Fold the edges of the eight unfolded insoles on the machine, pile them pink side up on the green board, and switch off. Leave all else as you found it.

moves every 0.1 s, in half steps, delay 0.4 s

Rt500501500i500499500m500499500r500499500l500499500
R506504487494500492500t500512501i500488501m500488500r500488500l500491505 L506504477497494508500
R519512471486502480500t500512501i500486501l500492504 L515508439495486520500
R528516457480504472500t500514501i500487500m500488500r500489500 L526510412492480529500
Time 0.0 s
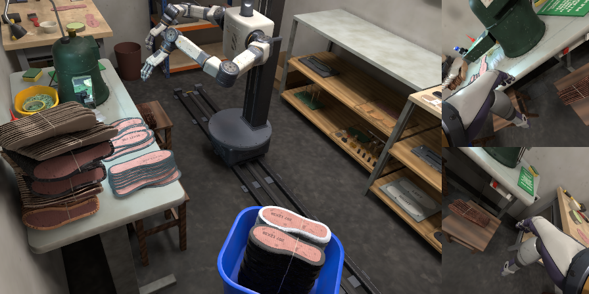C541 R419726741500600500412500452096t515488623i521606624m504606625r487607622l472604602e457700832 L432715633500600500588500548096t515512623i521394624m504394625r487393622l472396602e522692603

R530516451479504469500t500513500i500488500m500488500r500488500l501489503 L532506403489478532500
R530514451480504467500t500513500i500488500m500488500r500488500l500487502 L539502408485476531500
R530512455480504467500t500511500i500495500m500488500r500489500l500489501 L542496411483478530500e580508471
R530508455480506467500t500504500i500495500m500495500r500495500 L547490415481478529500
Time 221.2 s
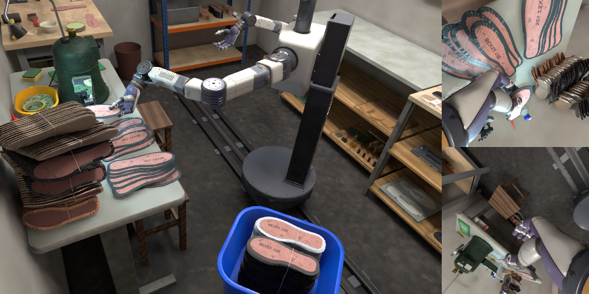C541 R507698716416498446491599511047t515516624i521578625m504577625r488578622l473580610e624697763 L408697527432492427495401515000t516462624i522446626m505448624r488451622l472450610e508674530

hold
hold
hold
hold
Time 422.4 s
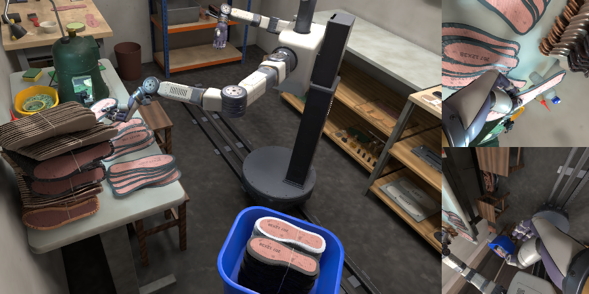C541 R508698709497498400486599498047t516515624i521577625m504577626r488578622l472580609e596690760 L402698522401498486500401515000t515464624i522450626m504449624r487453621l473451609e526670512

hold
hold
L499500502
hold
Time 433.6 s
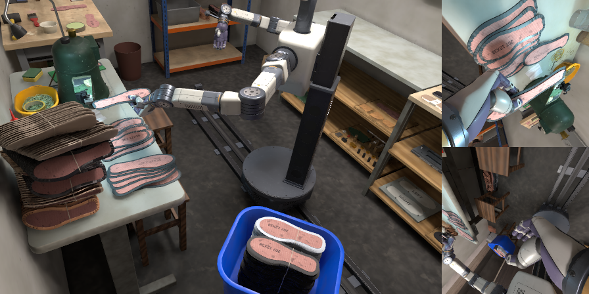C541 R509698709497498400486599498047t516515624i521577625m504577626r488578622l472580609e597690760 L424697548425498566509401507000t515464624i521449626m504449624r487454621l473451609e543664503

R503500499 L569500613500544500500
R503500499 L571500614500544500500
R503500499 L572502610500544500500
L572502610500544500500
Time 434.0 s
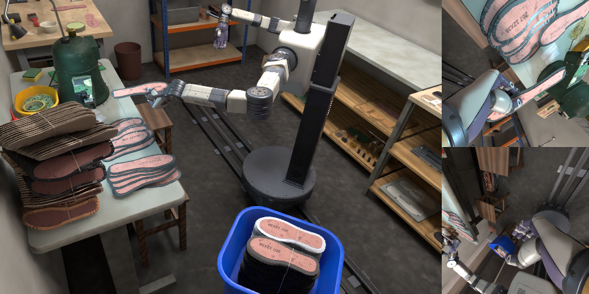C541 R509698709496498400486599498047t516515624i521577625m504577626r488578622l472580609e597690760 L440697569443498582511401504000t515464624i521449626m504449624r487454621l473451609e547663501

R503500499 L574502609500546500500
R503500499500502500500 L575502607500546500500
L577502607500546500500
L578502605500546500500
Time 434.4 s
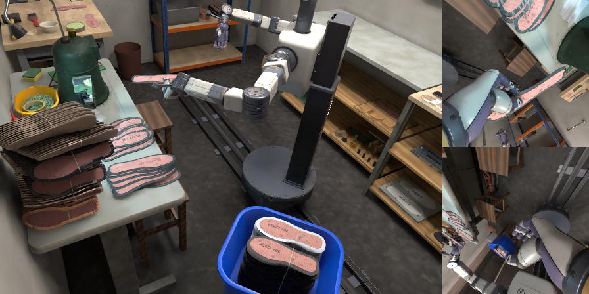C541 R510698708496498400486599498047t516515624i521577625m504577626r488578622l472580609e598690760 L456697592470498595512401501000t515464624i521449626m504449624r487454621l473451609e543664503

R501500498 L579502608500548500500
L581502609500550500500e427522546
R503500499 L580502606500552500500e420520559
R503500499 L581500609500554500500e416522570
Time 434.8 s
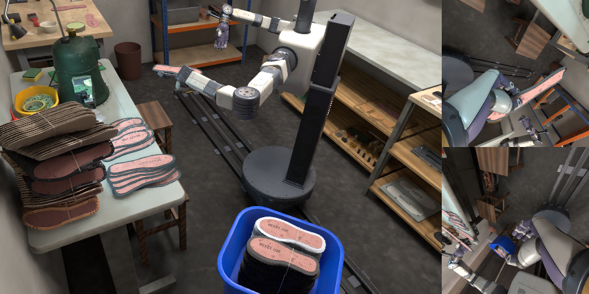C541 R510698708495498400486599499047t516515624i521577625m504577626r488578622l472580609e598690760 L472697613501498600511401498000t515464624i521449626m504449624r487454621l473451609e533668508

R503500499 L577502607501554498500e413524584
L578502612501556498500
L571502607500558500500
R503500499500502500500 L564500601500554500500
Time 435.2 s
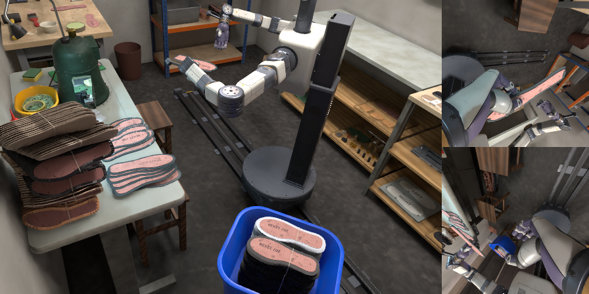C541 R510698708495498400486599499047t516515624i521577625m504577626r488578622l472580609e599690760 L490698635535498594510401494000t515464624i521449626m504449624r487454621l473451609e517672519

L542500568502536501500
L518500527
hold
L499500496500500500500
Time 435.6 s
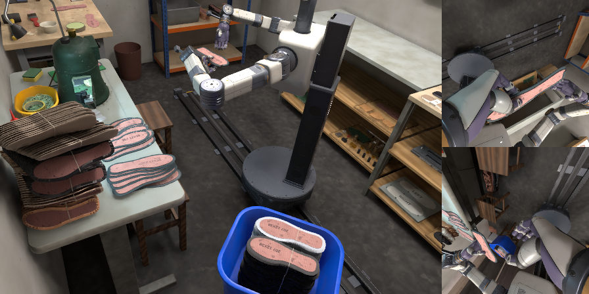C541 R511698707495498400486599499047t516515624i521577625m504577626r488578622l472580609e599690760 L506698656568497573506401491000t515464624i521449626m504449624r487454621l473451609e500678542

hold
hold
hold
hold
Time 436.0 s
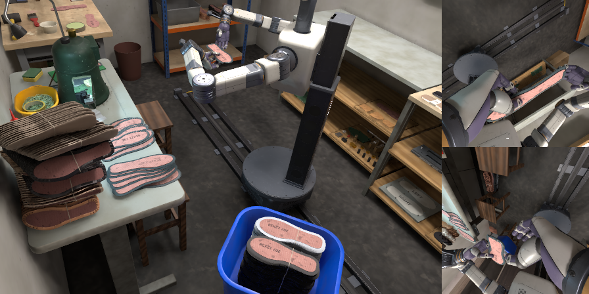C541 R511698707494498400486599499047t516515624i521577625m504577626r488578622l472580609e599690761 L510698661576497565505401489000t515464624i521449626m504449624r487454621l473451609e498679547

hold
hold
hold
hold
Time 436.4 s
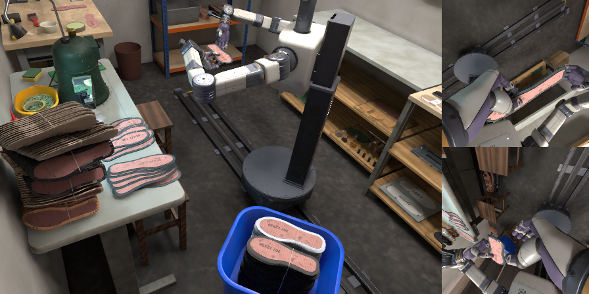C541 R511698707494498400486599499047t516515624i521577625m504577626r488578622l472580609e599690761 L510698661576497565505401490000t515464624i521449626m504449624r487454621l473451609e498679547

hold
hold
hold
hold
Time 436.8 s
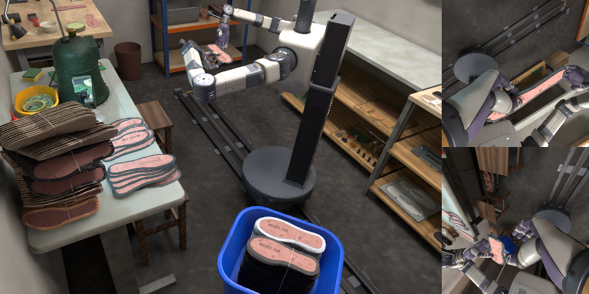C541 R511698707494498400486599499047t516515624i521577625m504577626r488578622l472580609e599690761 L510698661576497565505401490000t515464624i521449626m504449624r487454621l473451609e498679547

hold
hold
hold
R487500476501492492500t499502500i500498500m500497500r500497500l500497500
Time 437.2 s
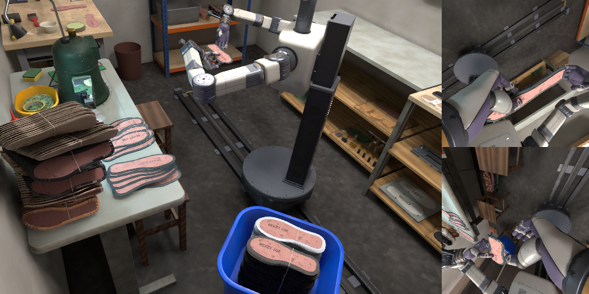C541 R511698707494498400486599499047t516515624i521577625m504577626r488578622l472580609e599690761 L510698661576497565505401490000t515464624i521449626m504449624r487454621l473451609e498679547

R477502452499486485500t499505500i500495500m500495500r500495500l500495500
R475502438499484485500m500495500r500494500l500495500
R483500445500490489500t500504500i500495500m500495500r500494500l500495500
R493498453500494494500t500504500i500495500m500495500r500494500l500494500
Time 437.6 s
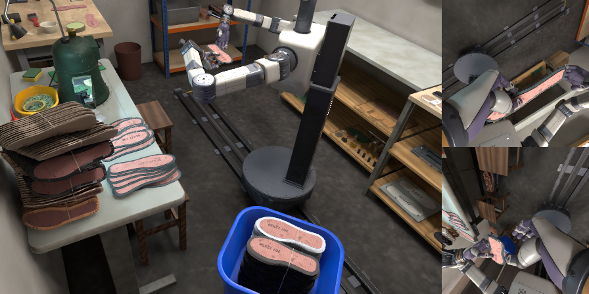C541 R511698707494498400486599499047t516516624i521577625m504577626r488578622l472580609e598690760 L510698661576497565505401490000t515464624i521449626m504449624r487454621l473451609e498679547

R499498461i500495500m500495500r500494500l501495500
R500500477t500503500i500495500m500494500r500494500l501495500
R501500490t500504500i500495500m500494500r500494500l500495500
Rt500504500i500495500m500494500r500494499l500495500
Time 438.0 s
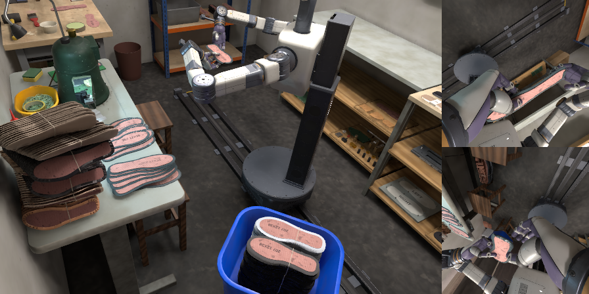C541 R507698697503498400495600498037t515520624i521572625m504572626r488572622l472574609e589690756 L510698661576497565505401490000t515464624i521449626m504449624r487454621l473451609e498679547

Rt500504500i500495500m500494500r500494499l500495500
Rt500504500i500495500m500494500r500494500l500495500
Rt500504500i500495500m500494500l500495500
Rt500505500i500495500m500494500r500495500l500495500
